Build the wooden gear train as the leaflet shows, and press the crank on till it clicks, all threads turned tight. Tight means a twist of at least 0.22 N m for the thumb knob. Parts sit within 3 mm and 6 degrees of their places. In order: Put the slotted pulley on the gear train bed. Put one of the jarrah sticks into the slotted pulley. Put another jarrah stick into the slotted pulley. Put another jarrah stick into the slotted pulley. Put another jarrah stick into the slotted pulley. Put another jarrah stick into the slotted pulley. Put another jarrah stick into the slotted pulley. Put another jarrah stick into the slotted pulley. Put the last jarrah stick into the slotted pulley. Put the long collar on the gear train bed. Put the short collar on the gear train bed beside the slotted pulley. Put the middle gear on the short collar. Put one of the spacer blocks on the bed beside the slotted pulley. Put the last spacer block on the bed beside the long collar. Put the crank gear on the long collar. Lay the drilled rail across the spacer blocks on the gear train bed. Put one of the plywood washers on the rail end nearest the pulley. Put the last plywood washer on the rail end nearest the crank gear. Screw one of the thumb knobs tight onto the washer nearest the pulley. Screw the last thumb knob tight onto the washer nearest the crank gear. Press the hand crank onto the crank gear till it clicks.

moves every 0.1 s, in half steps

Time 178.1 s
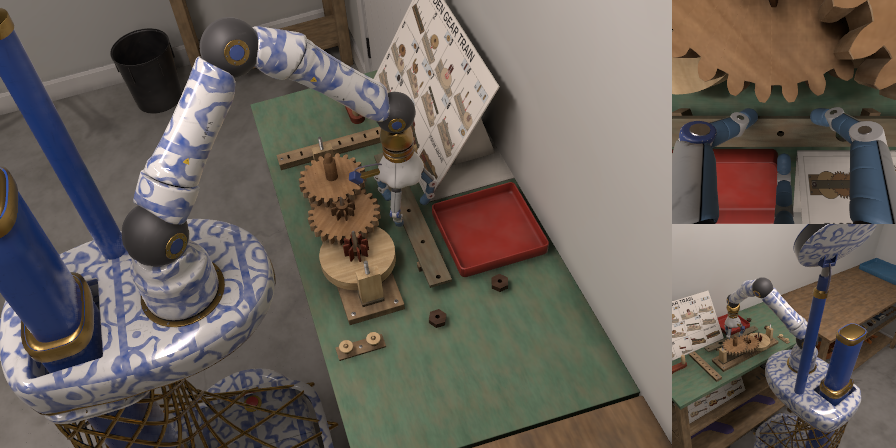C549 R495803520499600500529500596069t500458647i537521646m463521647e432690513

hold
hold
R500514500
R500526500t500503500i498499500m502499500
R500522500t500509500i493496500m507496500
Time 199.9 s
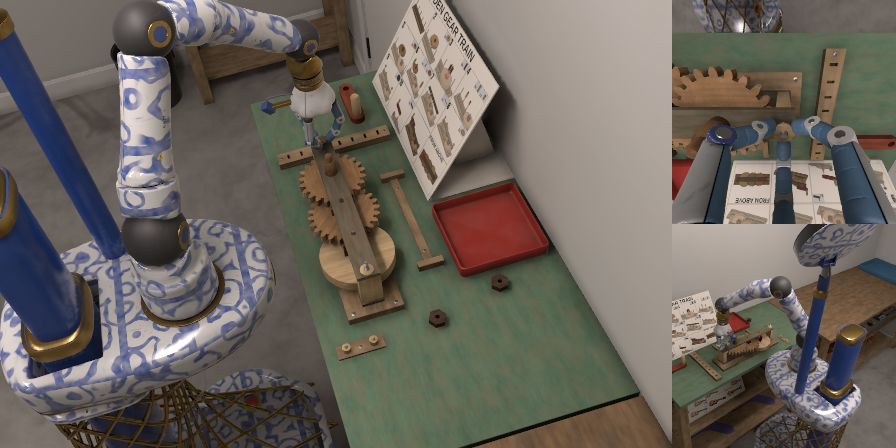C549 R455781552500600501528500596020t500481645i516509646m485509646e402674509

R500516500
hold
hold
Rt500506498i493495497m508497497
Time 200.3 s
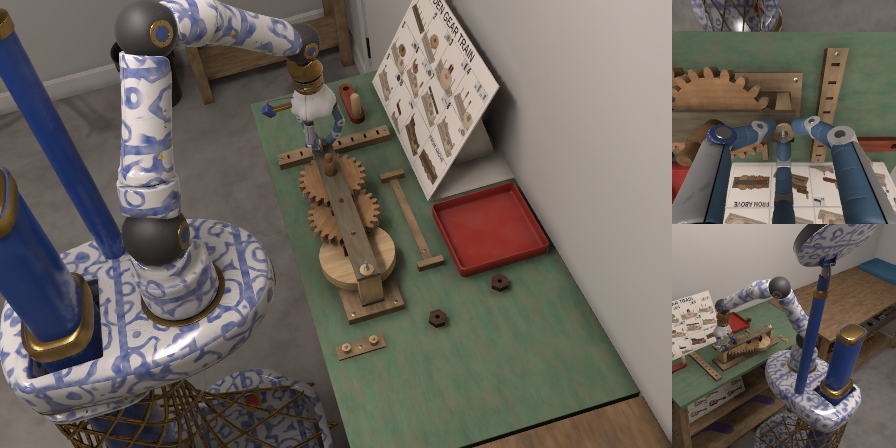C549 R455783552500600501528499596020t500481645i516509646m485509646e402675510

Rt500502499i497498499m503499499
Rt500499500i500501500m499500500
Rt500499500i501501500m499501500
Rt500498500i501501500m498501500
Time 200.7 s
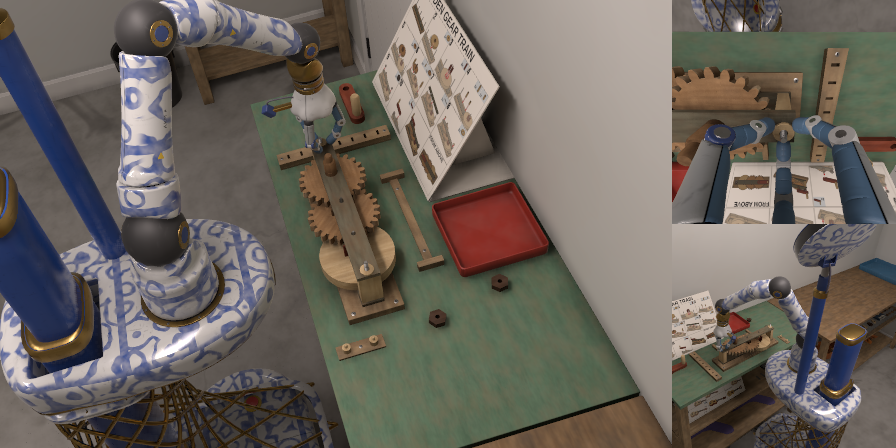C549 R455783552500600501528499596023t500480646i517510646m483509647e402675510

Rt500498500i502501500m498502500
Rt500497500i503502500m496502500
Rm496502500
Rt500500499m497502500
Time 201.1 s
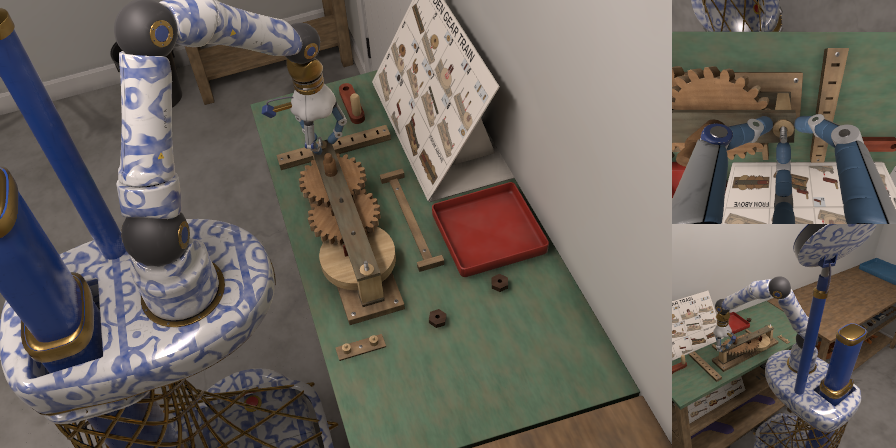C549 R455783552500600501528499596030t500476646i520512647m480511646e402675510

Rm498502500
Rt500501500m500501501
Rt500499501i501501500m498501500
Rt500498501
Rt500498501
Rt500498501i501500500
Rt500498501
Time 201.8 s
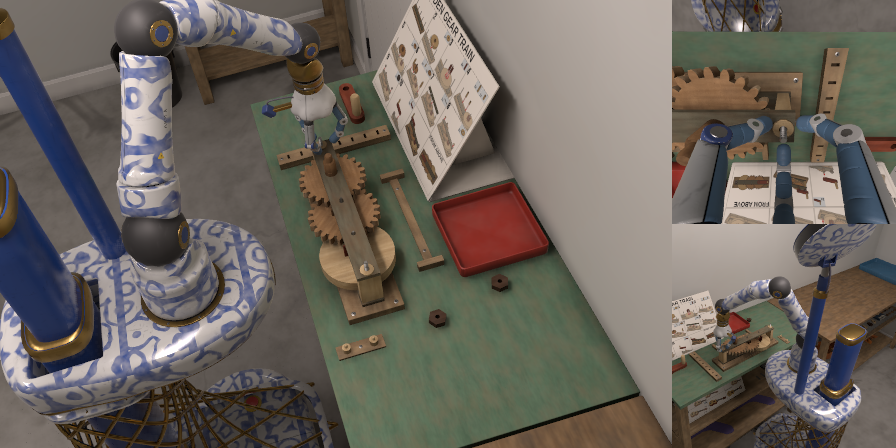C549 R455783552500600501528499596033t500476646i521513647m478513646e402675510

R502496499
R502470499
R505438496t500496500i502502500m498501500
R522424479500496500500i503502500m497502500
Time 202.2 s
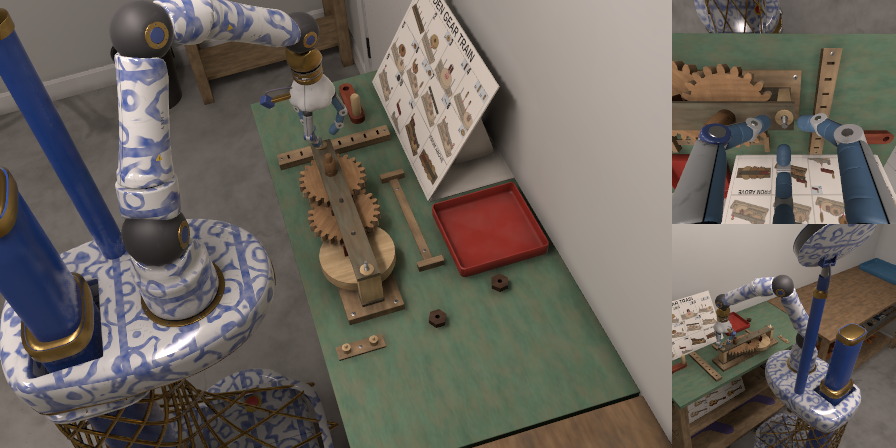C549 R456777552500600501528499596036t500474647i522513647m477513646e402673507

R543434458500492500500e503484468
R563472438500488500500
R575508426497484500500
R581528422497484500500
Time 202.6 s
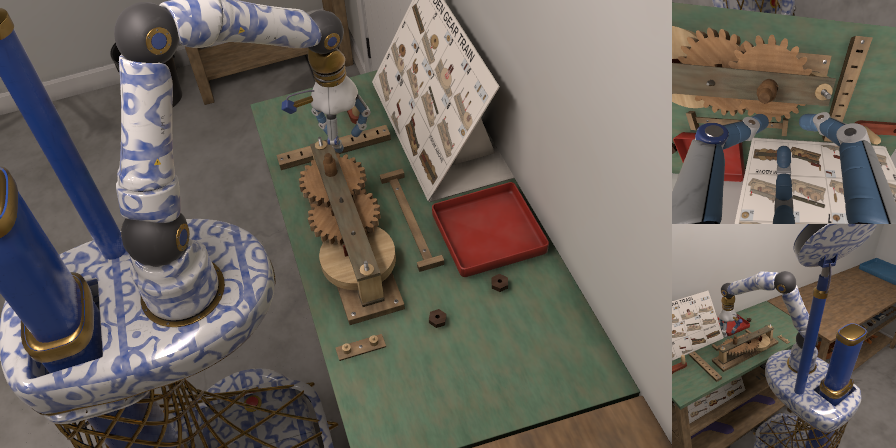C549 R467770540500600501520499598041t500471647i525514647m475514646e405671502

R581534422500484500500
R581534422500484500500
R580532423499484498500
R580532423499486498500e556524505
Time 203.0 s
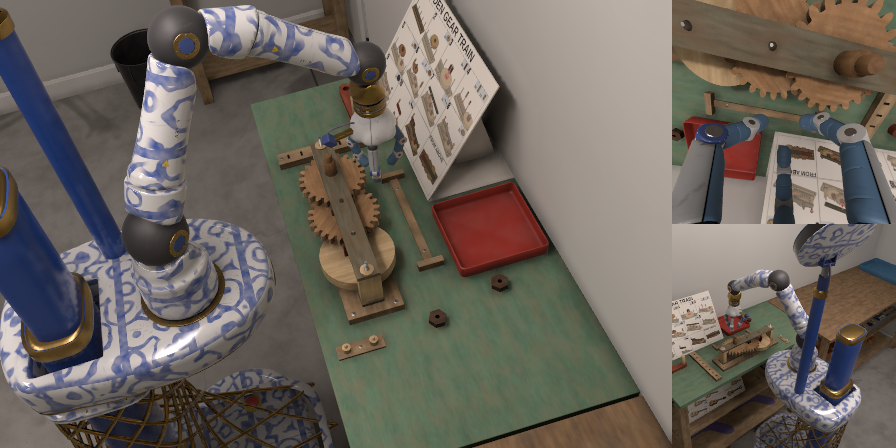C549 R486778522499600501507499600041t500471647i525514647m475514646e417675502

R578532421499486498500e560528503
R580532423499484498500e565530496
R578532421499484498500e569532488
R578534421500484500500e570536483
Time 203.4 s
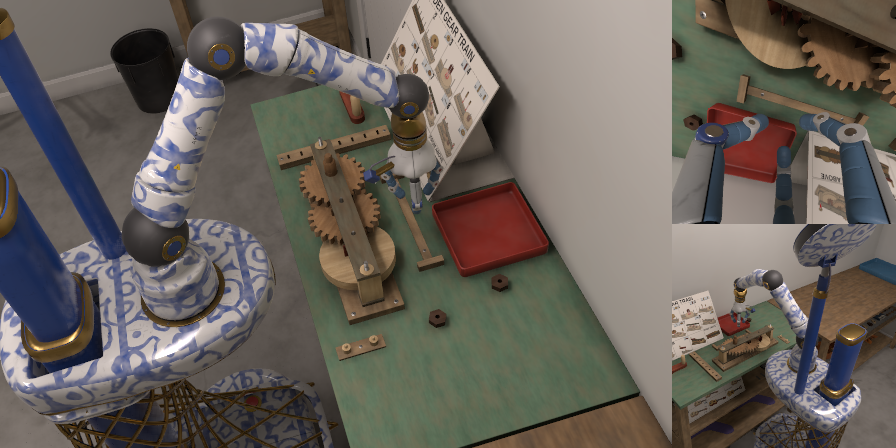C549 R501784508499600500497500600041t500471647i525514647m475514646e431681502

R580534423502484499500e572540479
R580532423500484497500
R580532423499486498500
R580532423499486498500
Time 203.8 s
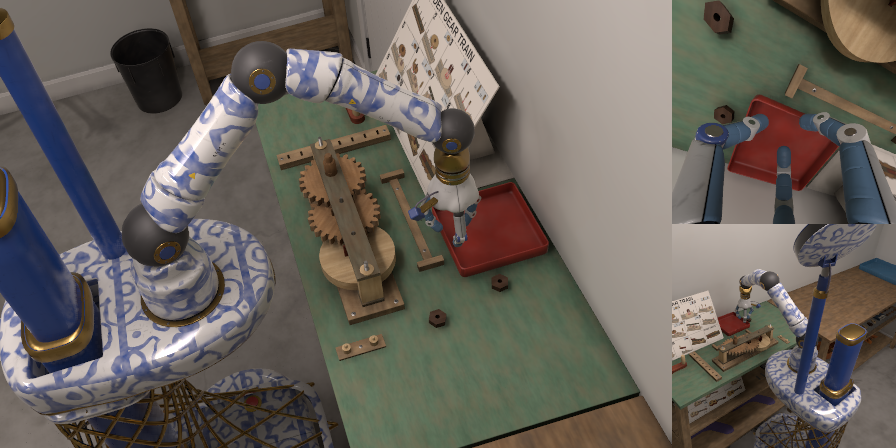C549 R519792489498600500485499599041t500471647i525514647m475515646e446691496

R580534423500484497500
R578536424500484497500
R573538430500486497500
R550548453499490498500
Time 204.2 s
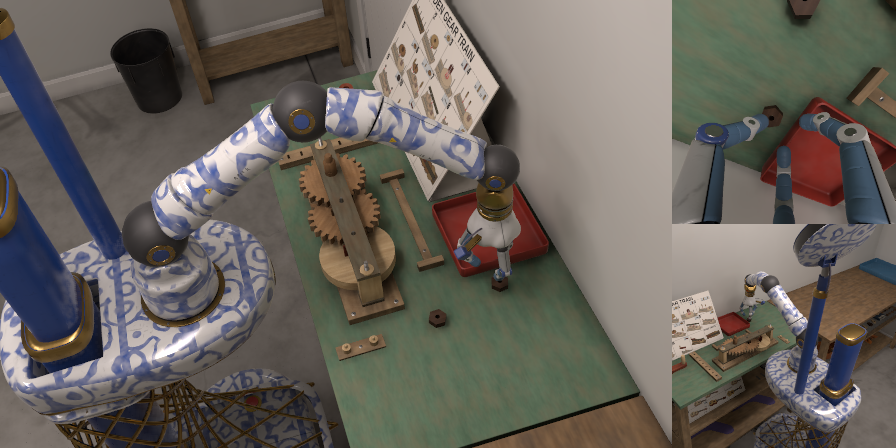C549 R535800474499600500474499597041t500471647i525514647m475514646e460704486

R525552476
R508534494
R503512500500500497500
hold
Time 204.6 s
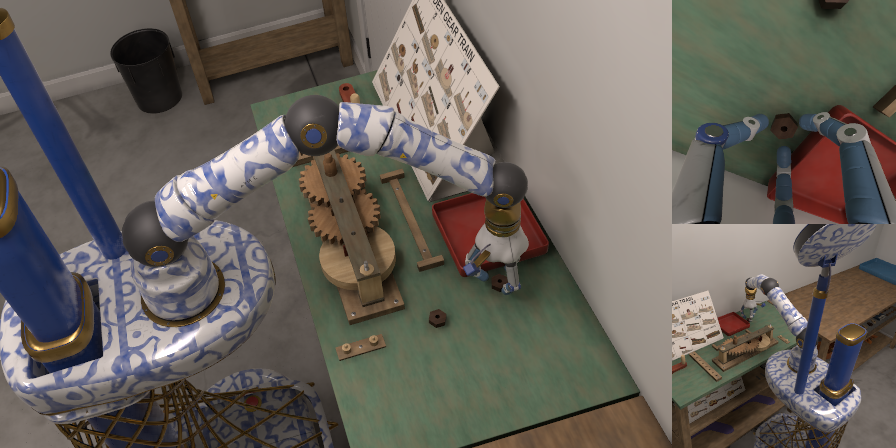C549 R537806472499600500473500596041t500471647i525514647m475515646e464710484

hold
hold
hold
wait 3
R500512500e503510508
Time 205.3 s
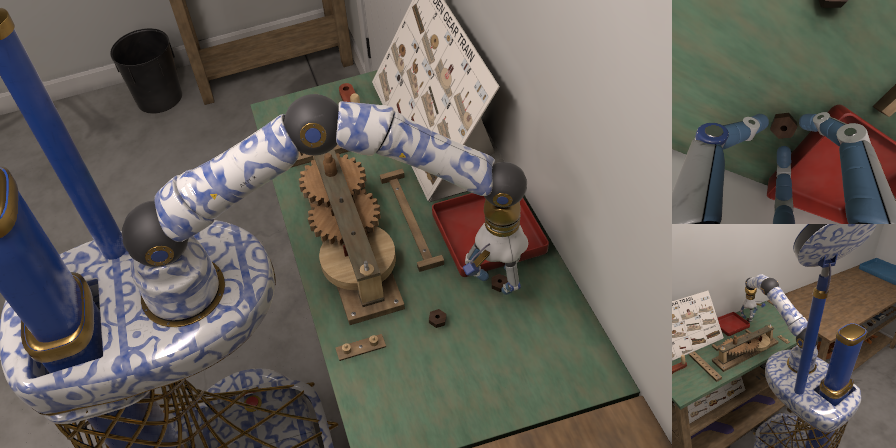C549 R537806472500600500473500596041t500471647i525514647m475515646e464710484

R501526502t500503500i498498500m502499500
R501522502t500509500i493496500m507496500
Rt500511500i490494500m510494500
Rt500503499i496498499m503498499
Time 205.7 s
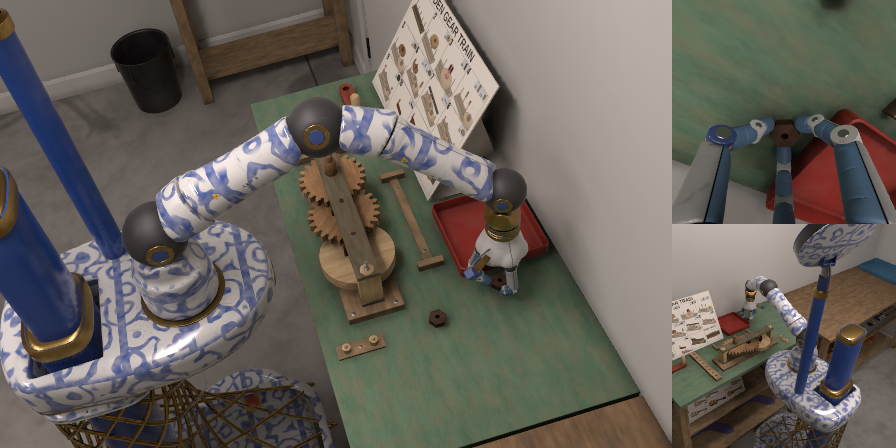C549 R537809472500600500473500596027t500479647i519511647m480511647e465712485

Rt500511495i485492493m514492493
Rt500520489i474485483m525486484
Rt500526486i469482478m531483479
hold
Rt500524487
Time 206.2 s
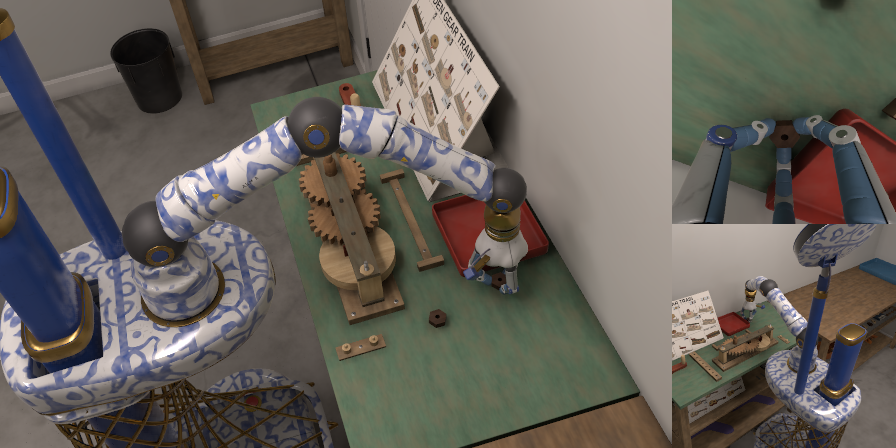C549 R537809472500600500473500596023t500481645i517510646m482510645e465712485

hold
hold
R497470500
R493440500
R476418498500498500500
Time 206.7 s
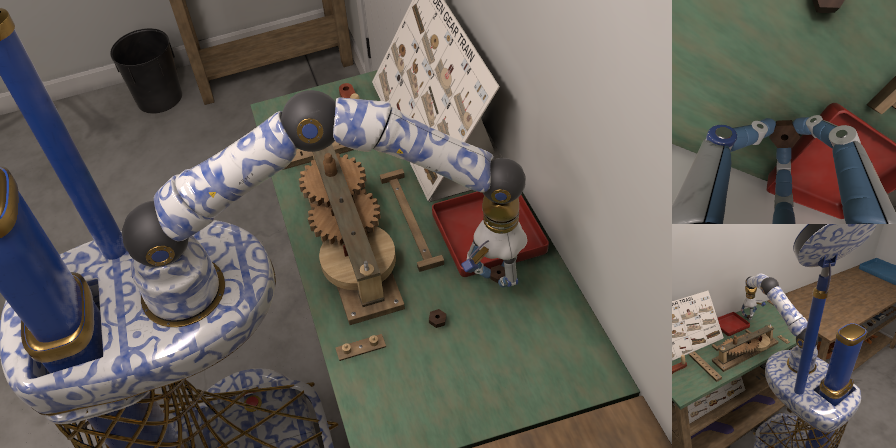C549 R536801472500600500473500596023t500481645i517510646m482510645e463708485

R460412497500496500500
R438422494498494501500
R420436493498494501500
R406452491500494503500e428422507
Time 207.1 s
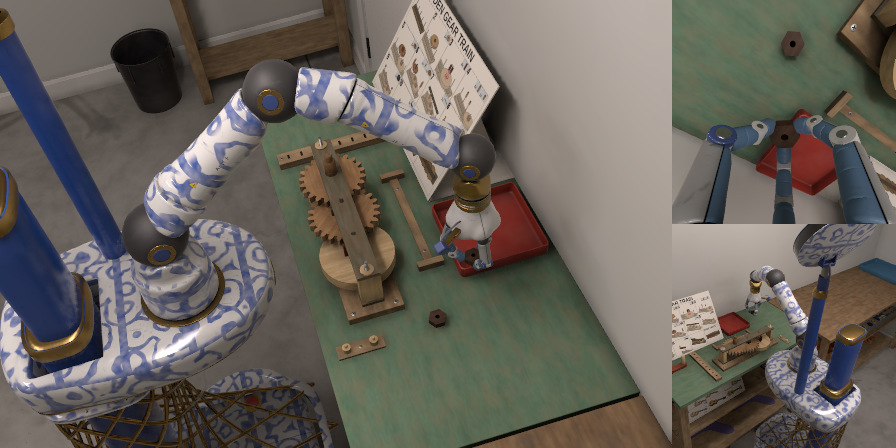C549 R522786471501600500469500595023t500481645i517510646m482510645e451692485

R400462493500492503500e425430504
R397468492500492503500
R397470492498492504500
R398470491498492504500
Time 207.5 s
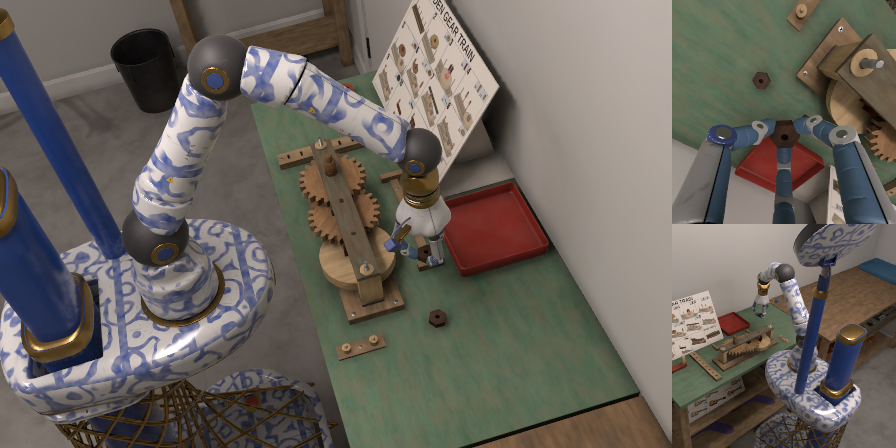C549 R501780470500600500463500593023t500481645i517510646m482510645e434677484

R398470491498492504500
R398470491498492501500
R401472492498492501500
R425488494500494503500
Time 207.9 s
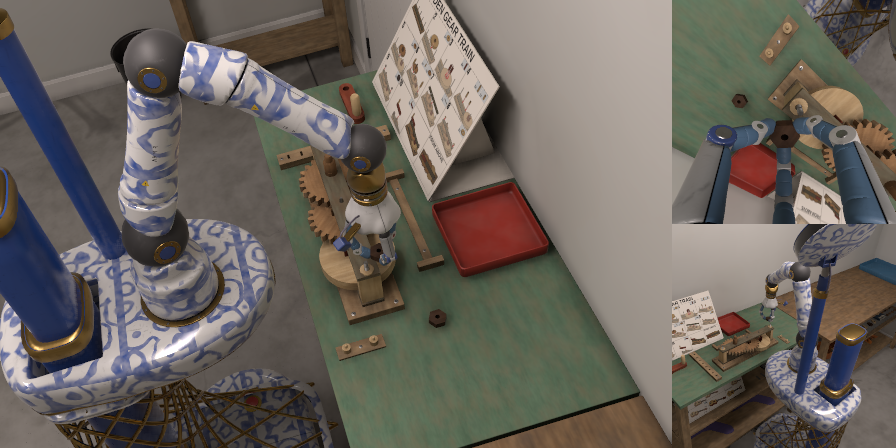C549 R480774468501600499458501591023t500481645i517510646m482510645e415667477

R452502496498496504500
R477506500498498504500
hold
hold
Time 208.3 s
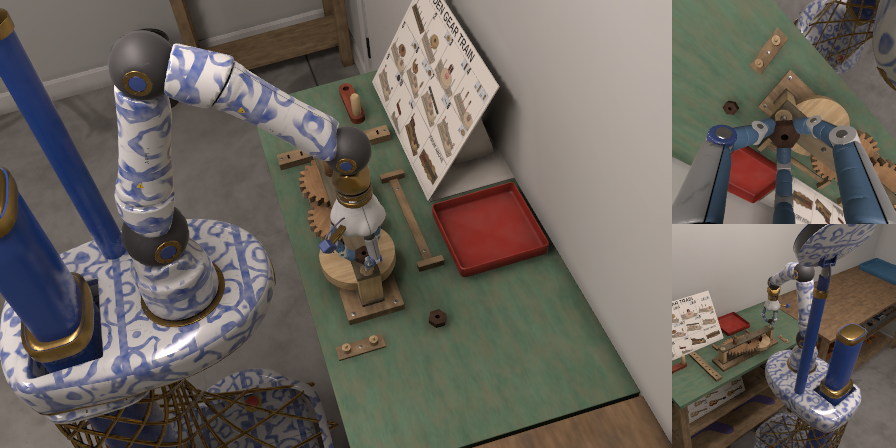C549 R476775468499600498457501590023t500481645i517510646m482510645e410665475

hold
hold
hold
R502506499500498500500
R502512499502496499500
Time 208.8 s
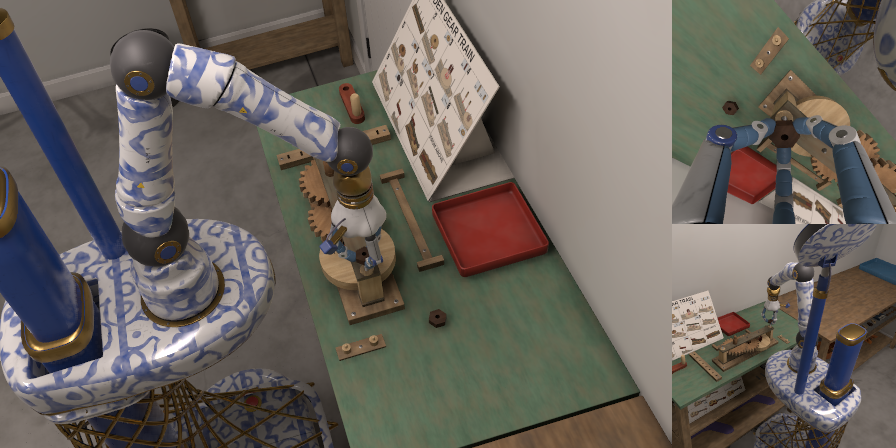C549 R476776468499600498456501590023t500481645i517510646m482510645e410666475

R500516500
R498518501
R500522500
R500524500
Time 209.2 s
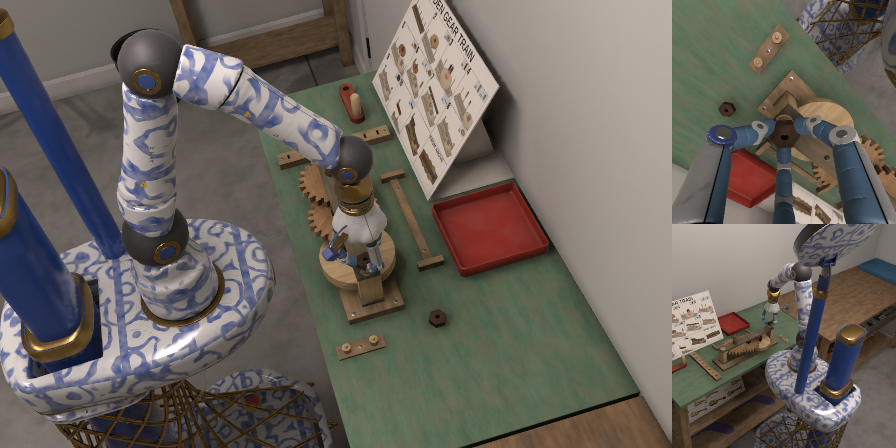C549 R476779468499600499455501589023t500481645i517510646m482510645e413666476

R500516500
hold
hold
R501502502500530500500t500522488i472483480m528484482
